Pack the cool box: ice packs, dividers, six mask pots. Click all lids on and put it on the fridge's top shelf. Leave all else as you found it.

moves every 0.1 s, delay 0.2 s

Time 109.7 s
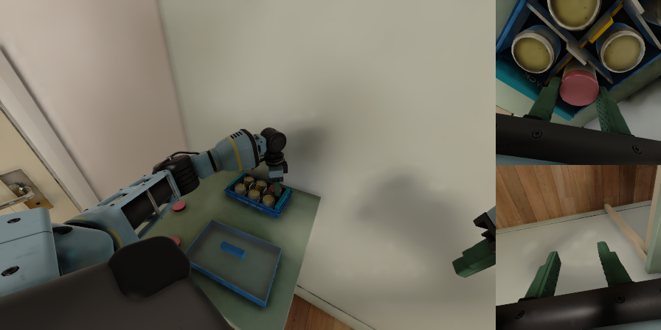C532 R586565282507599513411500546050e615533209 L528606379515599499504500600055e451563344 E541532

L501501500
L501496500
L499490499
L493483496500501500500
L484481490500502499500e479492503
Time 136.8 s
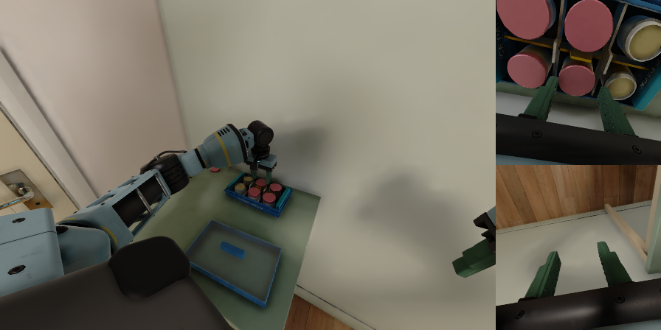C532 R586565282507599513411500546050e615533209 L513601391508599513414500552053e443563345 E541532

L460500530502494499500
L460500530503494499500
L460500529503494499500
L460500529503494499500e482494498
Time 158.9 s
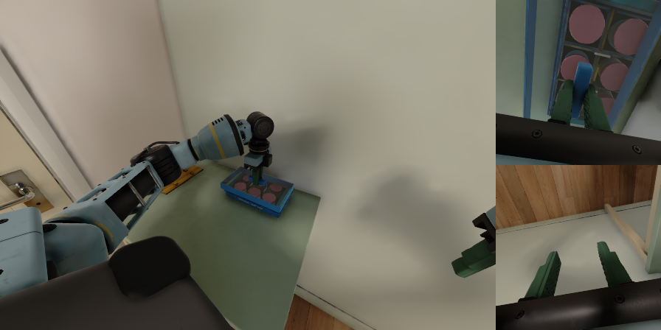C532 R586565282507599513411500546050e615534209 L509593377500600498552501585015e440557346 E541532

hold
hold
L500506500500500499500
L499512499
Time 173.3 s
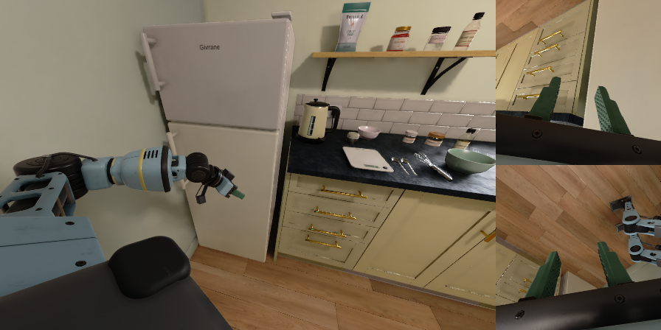C532 R611588203493599508424500435050e600543124 L489608379555575537444500583046e390553327 E541532

L464511524507484493500
L465511523507484493500
L465511523508485494500
L464510523508485495500
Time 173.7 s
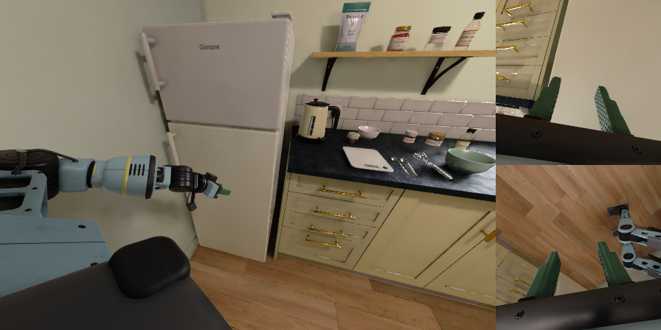C532 R612589199493599508428500430050e597543120 L473613389551564557425500567046e384547321 E541532

L463510523509484495500
L462511524509483495500
L462511524509483495500
L461510523510483496500
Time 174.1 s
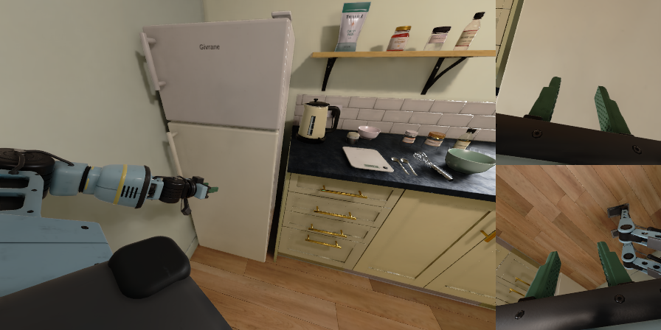C532 R612589199493599508428500431050e597543120 L457618399540552575412499547046e382547320 E541532

R501500500500499500500 L461510523511483497500
L461510523510483498500
R500500500 L460511523510484498500
L460511522510484499500
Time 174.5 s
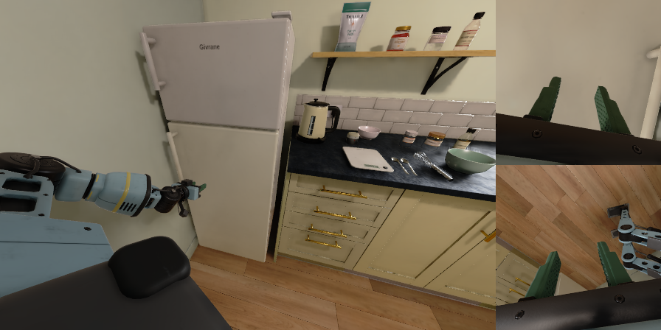C532 R612589199493599508428500430050e597543120 L440622410522538590403500524046e384551322 E541532

L460511521510483500500
L460510521510483500500e516521510
L463510519510484501500
L468507517509486501500
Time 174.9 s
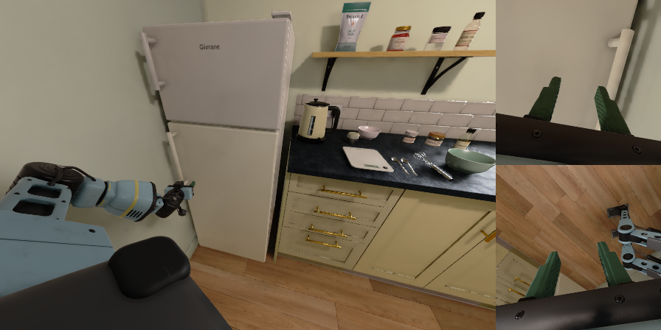C532 R612589199493599508429500430050e597543120 L422627420499524597400500499046e388559324 E541532

L479507510505491501500
hold
hold
hold
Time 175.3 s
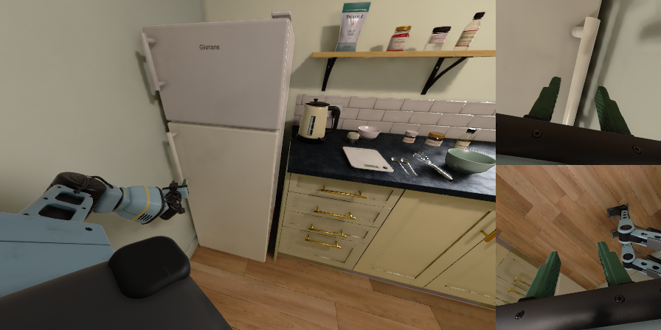C532 R612589199493599508429500430050e597543120 L409631426480511597402500480046e394567327 E541532

L497500511
L494500522499500500500
L495501526
L495501525
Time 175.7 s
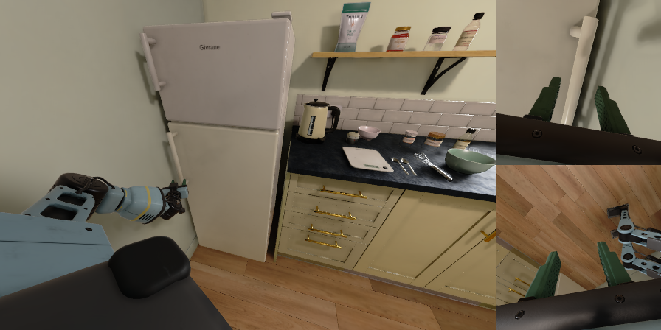C532 R612589199493599508429500430050e597544121 L408631428479511597402500479046e395568328 E541532

L495501523
L495500521
L496500520
L496500518
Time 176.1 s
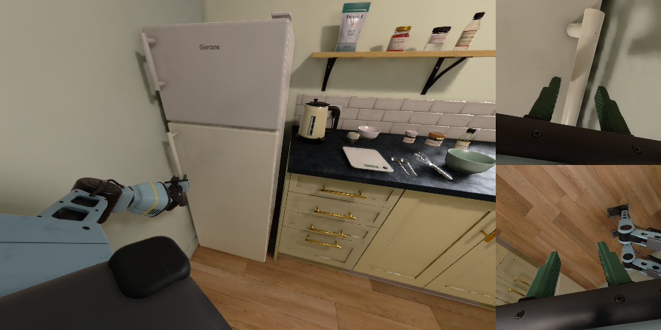C532 R612589199493599508429500430050e597543120 L406631439480512597402500479046e402573330 E541532

L498500511
hold
hold
L499500500500499500460
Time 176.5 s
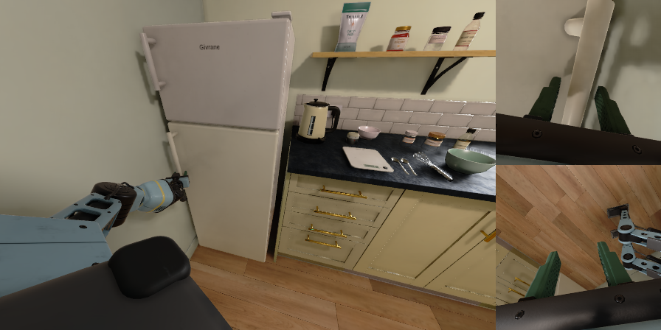C532 R612589199493599508429500430050e597543120 L404631447480512597402500480046e408578332 E541532

L499500500500500500460
L500500500500500500462
hold
hold
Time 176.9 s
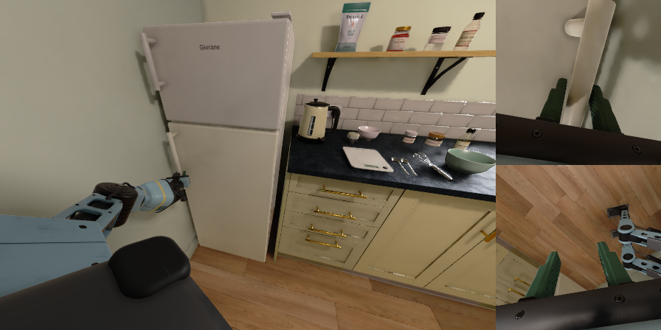C532 R612589199493599508429500430050e597543120 L404631447480512597402500479024e409578332 E541532

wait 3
L498500485500502501500
L498499469500504501500
L499499452500506501500
L501499440499508501500
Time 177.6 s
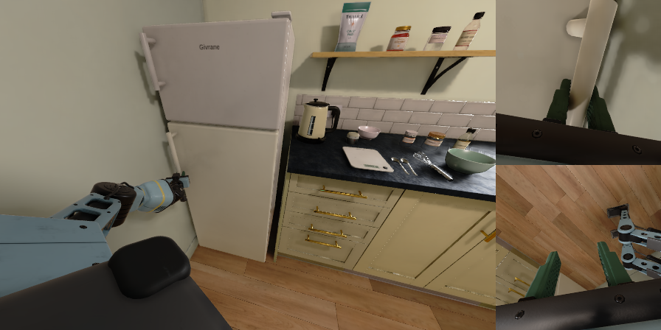C532 R612589198493599507429500430050e597543120 L404631445480512597402500480022e406576331 E541532

L503499441499508501500
L505498447500507501500
L508498449500507501500
L511498448500508501500
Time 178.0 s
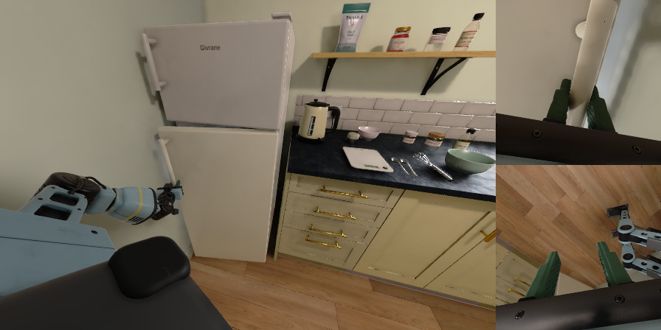C532 R612589199493599508429500430050e597544121 L405631423489512599401500488022e390564325 E541532

L513498447499507501500
L516498447500507501500
L519498448500506501500
L521498449500505501500
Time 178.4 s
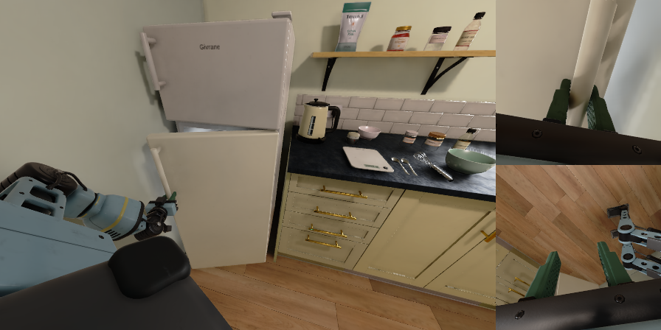C532 R612589199493599508429500430050e597543120 L409631400496512599400500496022e384556321 E541532

L524498450500505501500
L526498451500506500500
L529498453500506501500
L531497454500505501500
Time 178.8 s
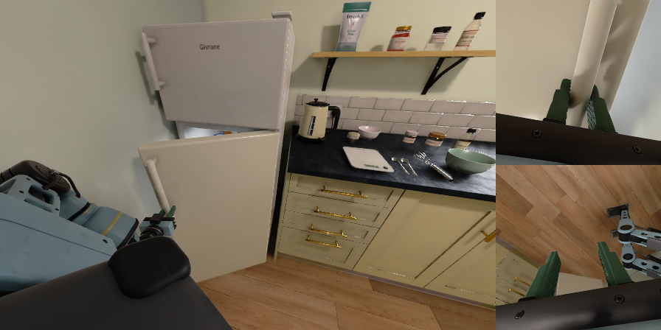C532 R612589199493599508429500430050e597543120 L417631378501512599400500501022e383555320 E541532

L534497455e507517504
L536497457500503500500
L538497460500503500500
L540497462
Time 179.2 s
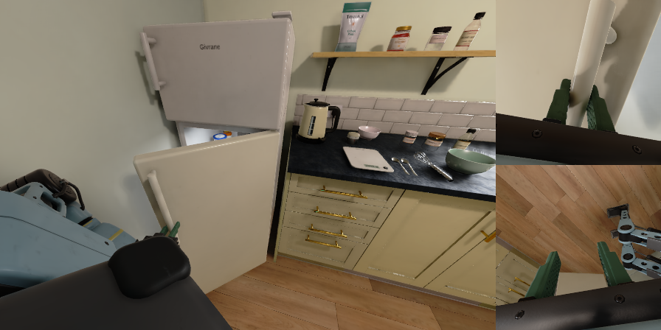C532 R612589199493599508429500430050e597543120 L430631358506512599400500506022e385561320 E541532

L543498463
L545498465501504500500e517541494
L546498468e511545481
L546498471e509548472
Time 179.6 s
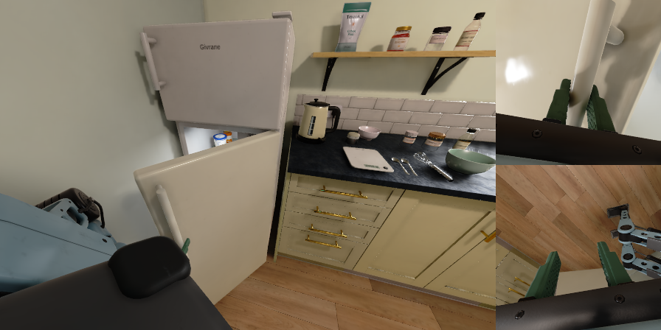C532 R612589199493599508429500430050e597543120 L445631340506512599400500506022e392577321 E541532

L546498473500501500500e515549469
L548498475500500500500e522548466
L550498476500500500500e526547461
L552498478500500500500e530545457
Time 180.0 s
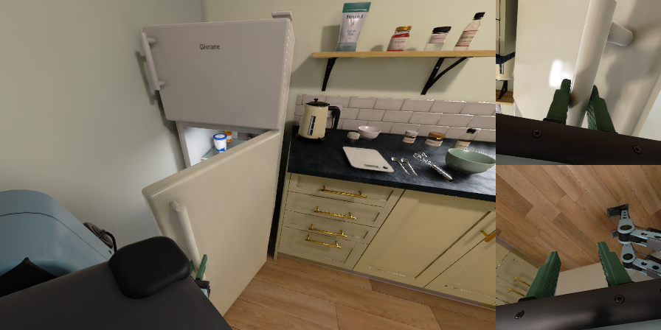C532 R612588199493599508429500430050e597543120 L464631326507512599400500508022e398598310 E541532

L553499481500500500500e533540453
L553499483500500500500e537534450
L553499486500500500500e540529449
L554499488500499500500e545524448
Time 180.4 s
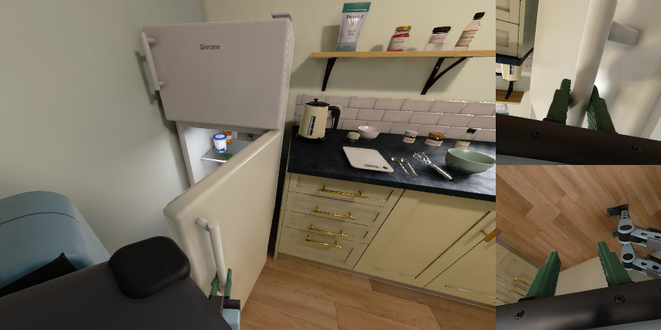C532 R612588199493599508429500430050e597544121 L485631316503512599400500503022e411618291 E541532

L554499491500498501500e549516449
L554500493499498501500e552509453
L553501496499497501500e555504468
L553501498499497501500
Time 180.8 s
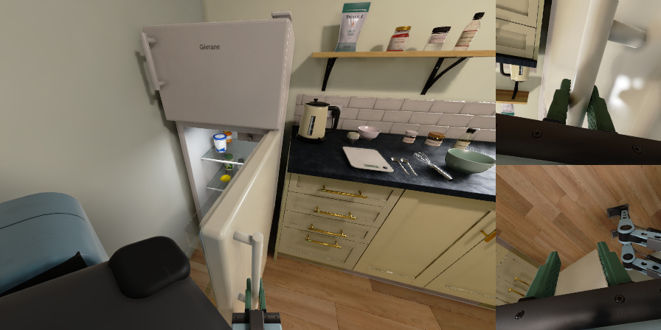C532 R612588199493599508429500430050e597544121 L507631310499511599400500499022e431629268 E541532

L547501500499498501500
L538502501499498501521e542494503
L522502501499499501500e525496507
L508501501
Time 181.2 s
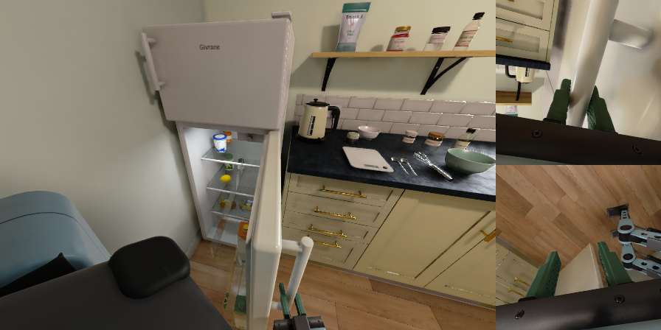C532 R612589199493599508429500430050e597543121 L529630307493511599400500493022e455629258 E541532

L501500500499501500500
hold
Le500500508
Le501500515
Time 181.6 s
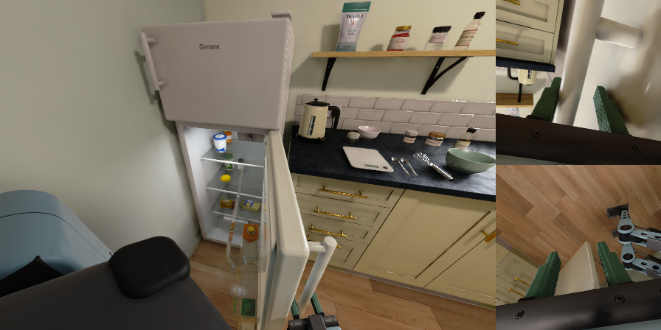C532 R612588199493599508429500430050e597543120 L535630308492512599400500492043e462628259 E541532

Le502499518
L500500495
L501500486e501500486
L502500478e503500481
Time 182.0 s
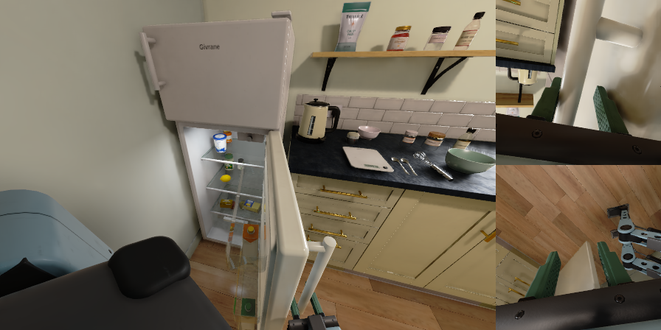C532 R612589199493599508429500430050e597543120 L535631308492512599400500492043e462628265 E541532

L502499473e506498491
L502500475e508498500
L502500478e509498503
L501500486e507498503
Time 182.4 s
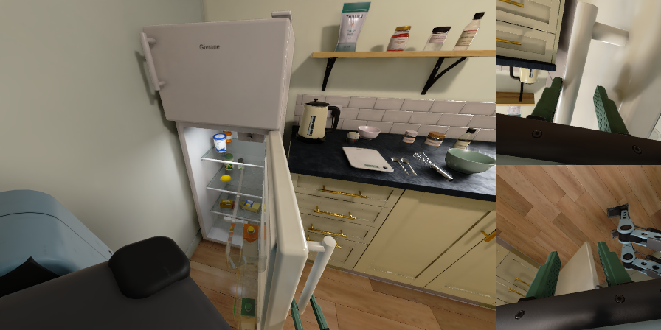C532 R612589199493599508429500430050e597543121 L535631299492512599400499492043e464627260 E541532

L501500495
hold
L500500500
hold
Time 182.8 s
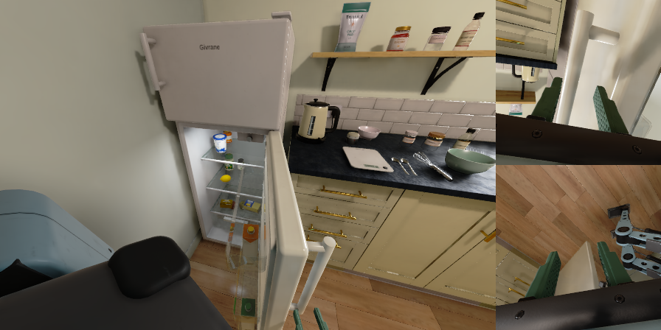C532 R612589199493599508429500430050e597544121 L536631293492512599400500492043e466627261 E541532

B499498503
B498494510
B497488518
B495482526
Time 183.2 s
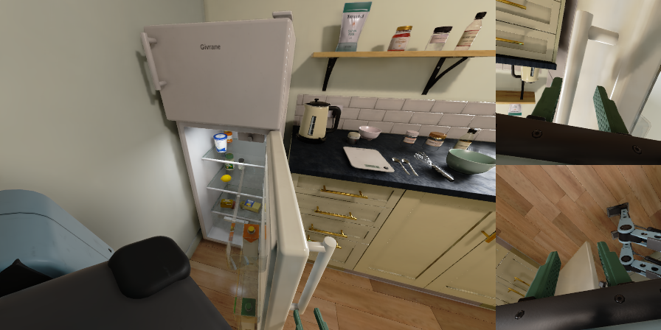C532 R612589199493599508429500430050e596543120 L536631293492512599400500492043e466627261 E541532

B494477534
B493473540
B492469545
B491467549
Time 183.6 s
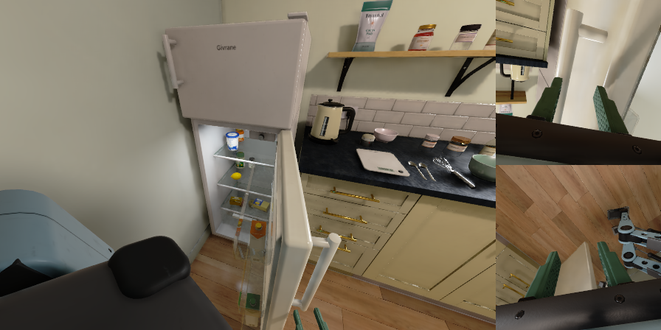C532 R612589199493599508429500430050e595544120 L536631293492512599400500492043e466627263 E541532

B491465552
B491464553
B491464553
B491466552
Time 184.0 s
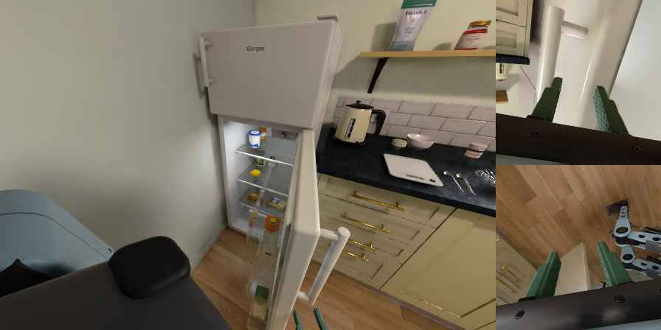C532 R612589199493599508429500430050e594544120 L536631293492512599400500492043e466627263 E541532

B492468548
B493471543
B493475538
B494479532
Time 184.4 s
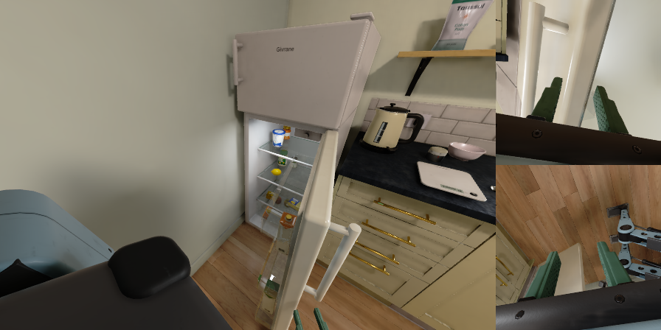C532 R612589199493599508429500430050e594544120 L536631293492512599400500492043e466627263 E541532

B496484524
B497490515
B498496507
B496497506
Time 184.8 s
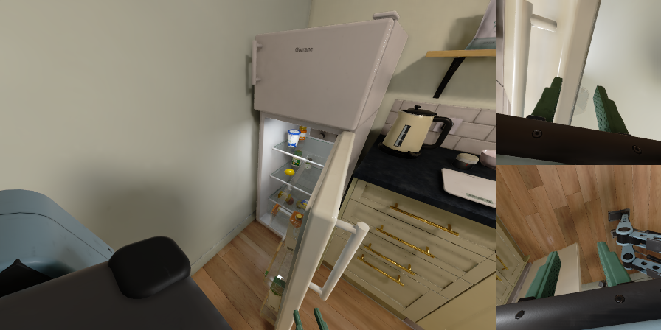C532 R612589199493599508429500430050e596544121 L536631293492512599400499492043e466627262 E541532

B488492513
B477485525
B467478537
B460472546
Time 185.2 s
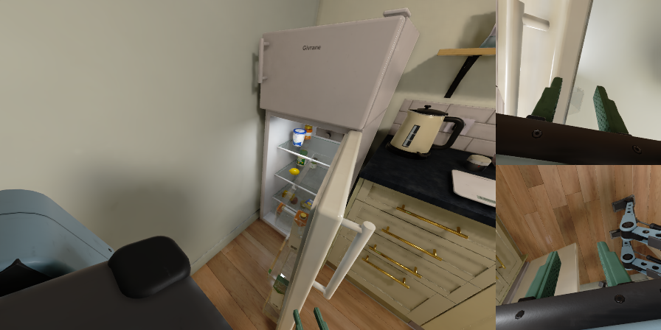C532 R612588198493599507429500430050e596543120 L536631292492512599400499492043e467626261 E541532

B454468553
B450465558
B448463561
B448463560
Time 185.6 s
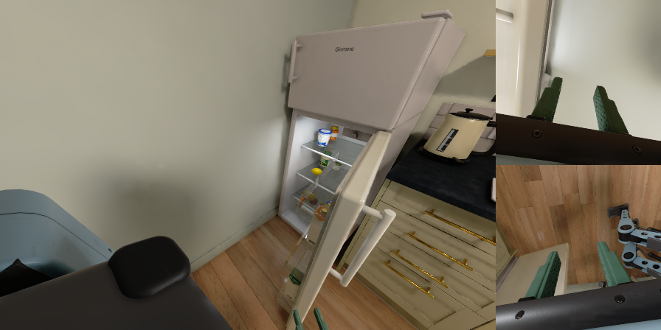C532 R612589199493599507429500430050e595543121 L536631293492512599400500492043e468627264 E541532

B450465558
B455468554
B461472547
B467478538
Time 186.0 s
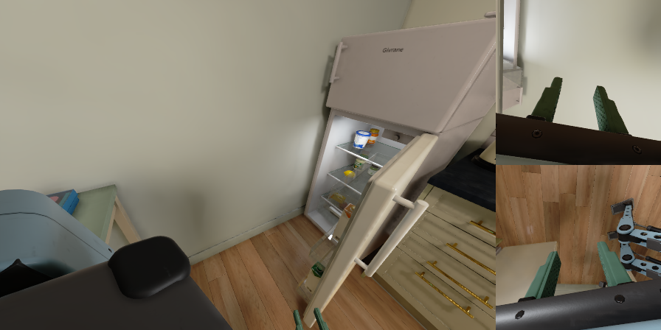C532 R612589199493599508429500430050e596544122 L536631293492512599400500492043e468627265 E541532

B476484528
B486491516
hold
hold
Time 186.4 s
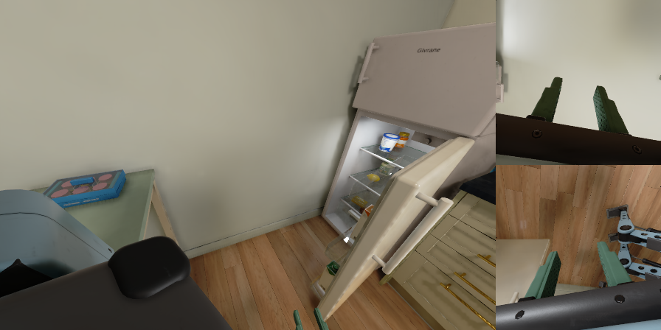C532 R612589199493599508429500430050e597544122 L536631293492512599400500492043e467627263 E541532

hold
hold
hold
hold
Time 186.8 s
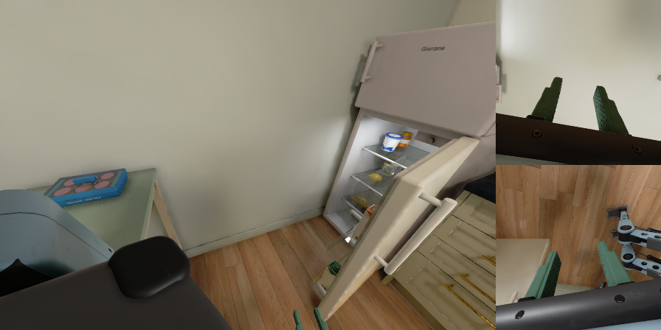C532 R612589199493599508429500430050e597543120 L536631293492512599400500492043e466627261 E541532

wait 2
L500500501
L501499504501501499500
L502498510501503498500e497501515
L503496517501506497500e495501525
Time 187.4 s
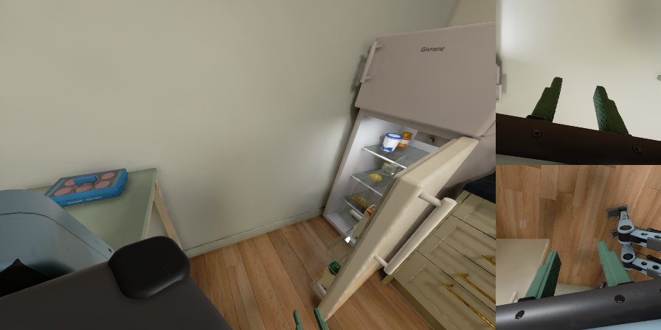C532 R612589199493599508429500430050e597544120 L536631293492512599400500492043e466627261 E541532

L505494523502508497500e493500533
L506493527503509497500e492497539
L505491530503511497500e490495545
L504490532502512497500e487491550
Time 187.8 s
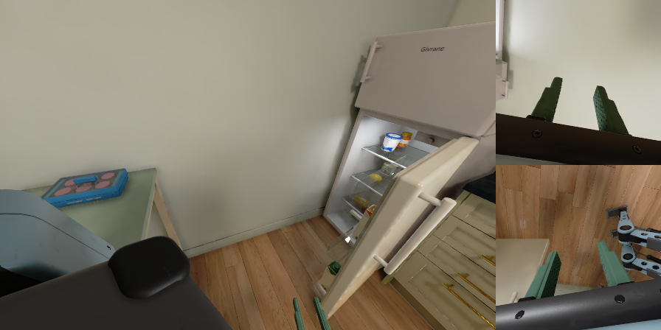C532 R612589199493599508429500430050e597543120 L538629300500510600400503500043e464627271 E541532

L503489533502513498500e486487552
L501487534502513499500e484482553
L498487533501512501500e482478552
L495487531500511502500e482474549
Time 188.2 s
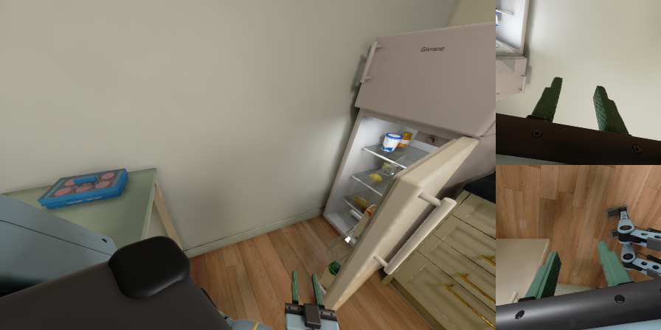C532 R612589199493599508429500430050e597543120 L539625314518506598402507518043e459623292 E541532

L493488528500510502500e481472545
L491489526500509503500e480472539
L489490522499507503500e481473532
L489492518498505503500e483475526
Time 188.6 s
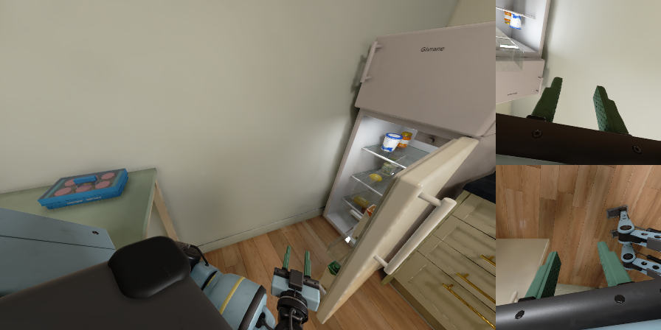C532 R612589199493599508429500430050e597543120 L537619327535505594406505534043e451612314 E541532

L490494514498504503500e486480520
L492495511499503503500e489485514
L495497506e493490508
L498498503
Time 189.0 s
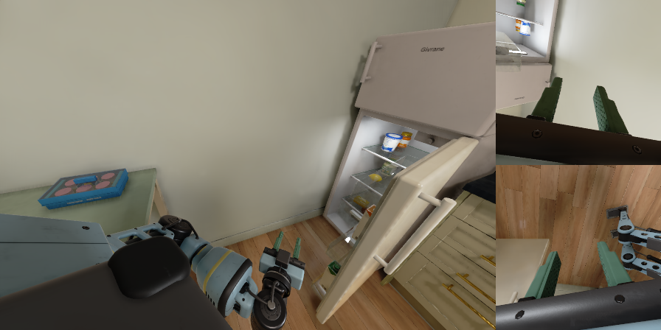C532 R612589199493599508429500430050e597543120 L533615336543509590410501543043e443601326 E541532

hold
hold
L497500501499500500540
L486497506499499500540
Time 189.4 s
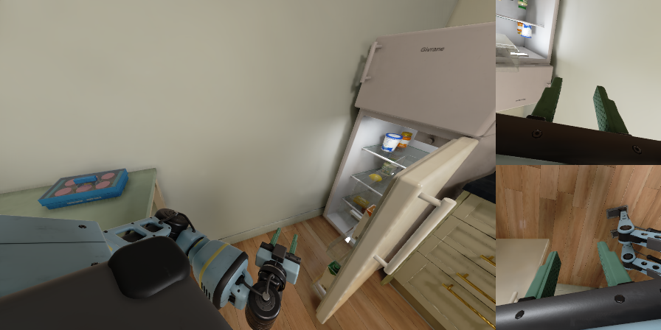C532 R612589199493599508429500430050e597544120 L531615338544510589410500544043e441599328 E541532

L472493512500497500540
L460491517500495500535e466485507
L454490520499495501500e461479508
L452489521499495501500e457476506
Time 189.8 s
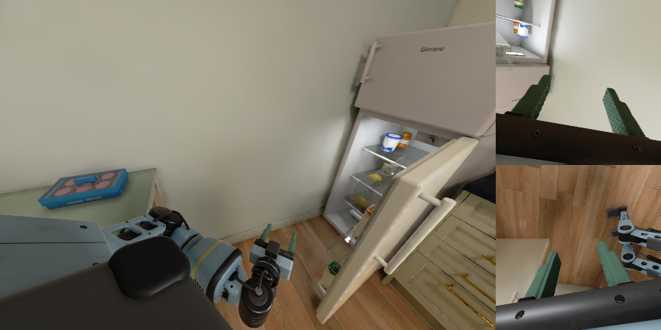C532 R612589199493599508429500430050e597543121 L525613340542511590409500542077e435597329 E541532

L451489521499494500500e457473503
L451489521499494500500e458470500
L451489521499494501500e458468497
L451489521499494501500e459466494
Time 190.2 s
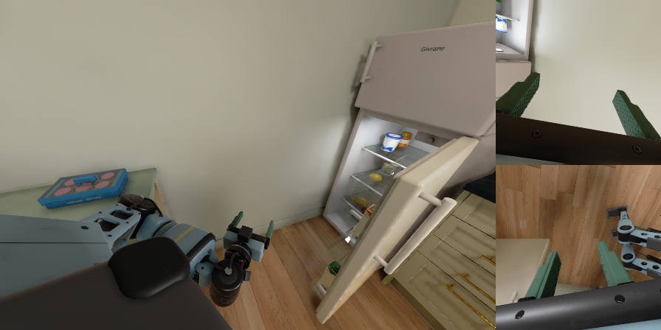C532 R612588199493599508429500430050e597543120 L504609349534512593406500535098e417586331 E541532

L452489520499494500500e461463492
L451490520499494500500e463460489
L451490519499494500500
L450491518499494501500
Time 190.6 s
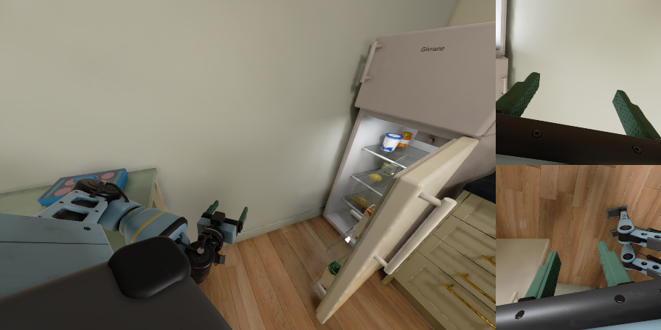C532 R612589199493599508429500430050e597543120 L482604358526514595404500526098e399571329 E541532

L450491516499494501500
L449491515499494500500
L448491513499494500500
L447492512499494501500
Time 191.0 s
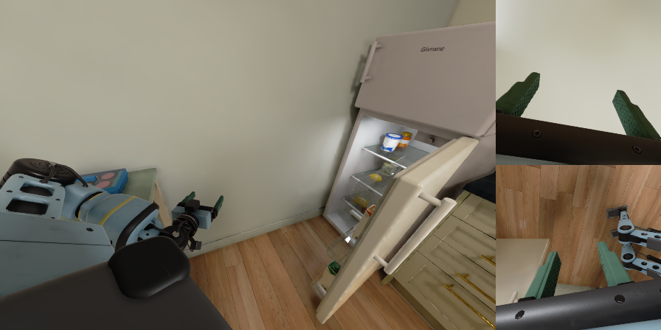C532 R612589199493599508429500430050e597543120 L460600366517516597402500518098e384552322 E541532

L447493510499494501500
L447493508499494500500e488465473
L447493507499494500500
L447493506499493500500
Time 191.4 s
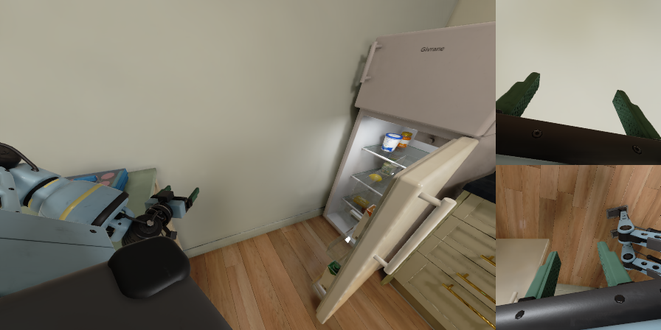C532 R612589199493599508429500430050e597543120 L437596372509517598400500509098e376533311 E541532

L446494505499493500500
L446494505499494500500
L446494504498494500500
L446494504498493500500
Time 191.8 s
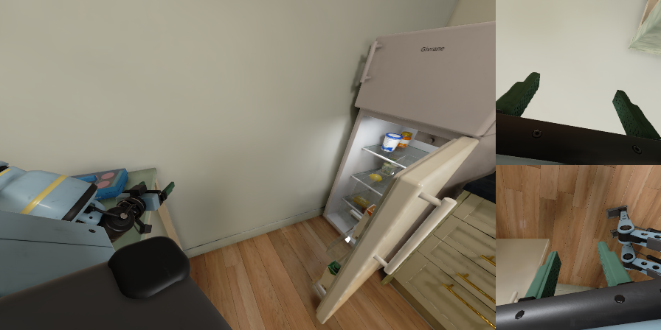C532 R612588199493599508429500430050e597543120 L413593374499519598400500499098e373520300 E541532

L446494504499493500500
L446494504499494500500
L446494504499494501500e496494482
L446493504499493501500e489504474
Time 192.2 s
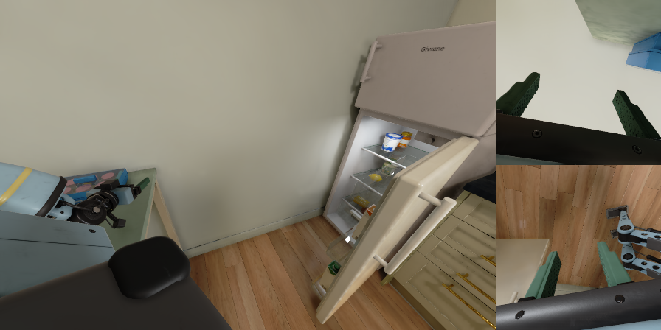C532 R612588199493599508429500430050e597543120 L389591376490521597401500490098e373512291 E541532

L446493504499493500500e485512468
L445494504499493499500e486514471
L446495504499494500500e488518474
L447497505499494500500e488523477
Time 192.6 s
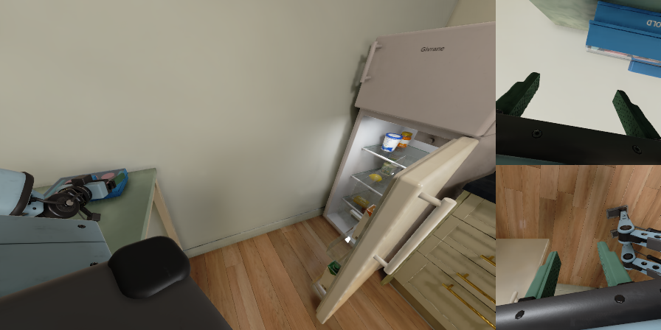C532 R612589199493599508429500430050e597543120 L365588378481522596402500480098e369513281 E541532

L449500507499494500500e489526484
L462508511499495500500e491528497
L478517515e494529507
L492513511e497519507
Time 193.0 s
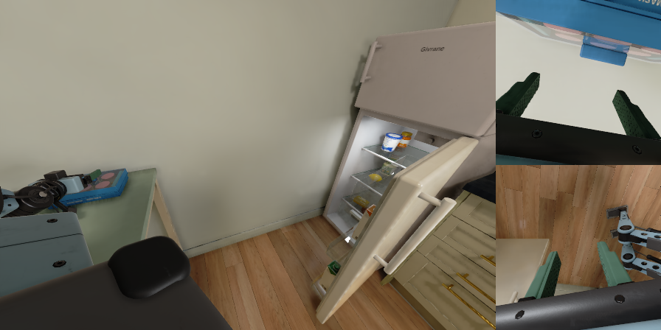C532 R612589199493599508429500430050e597544121 L342587381472523593404500471098e363523271 E541532

L499504504
hold
hold
L497507508e499510504
